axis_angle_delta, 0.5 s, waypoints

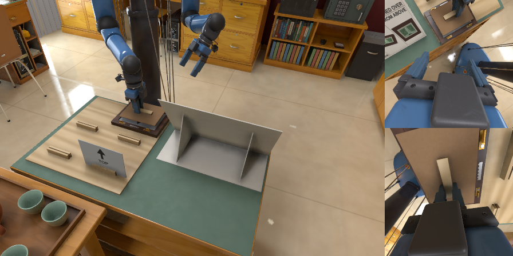R 449 -132 64, -2 4 -100, 79 -62 -4, 19. L 415 108 222, 11 -55 -83, -98 -20 0, 94. Base. Camera 1388 -208 772, -70 26 -66, 30 95 5

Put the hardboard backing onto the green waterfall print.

right position: -0.1 -0.3 -1.9; rotation: 0.93 -0.38 -0.01 0.9; gripper: 0.0
left position: 0.0 0.0 0.0
base: 0.0 0.0 0.0
